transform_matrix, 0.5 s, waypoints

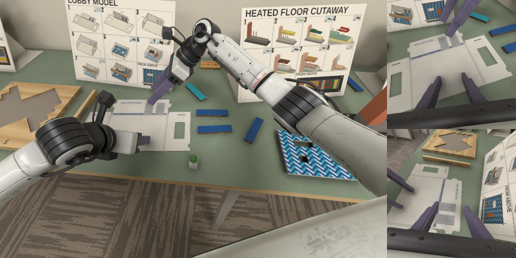R 640 -13 58, 14 66 -74, 96 -26 -5, 70. L 493 65 19, 55 -26 -80, -43 -90 0, 56. Base. Camera 143 -20 453, 61 -17 -78, -26 -96 0
right matrix: 0.230 0.963 0.138 0.640 0.705 -0.263 0.659 -0.013 0.671 -0.054 -0.739 0.058; gripper: 0.070
left matrix: 0.719 -0.428 0.547 0.493 -0.340 -0.904 -0.260 0.065 0.606 0.001 -0.796 0.019; gripper: 0.056
base: 0.000 0.000 0.000

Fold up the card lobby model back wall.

right matrix: 0.230 0.963 0.138 0.641 0.705 -0.263 0.659 -0.013 0.671 -0.055 -0.740 0.058
left matrix: 0.722 -0.429 0.543 0.493 -0.341 -0.903 -0.260 0.065 0.602 0.003 -0.799 0.009
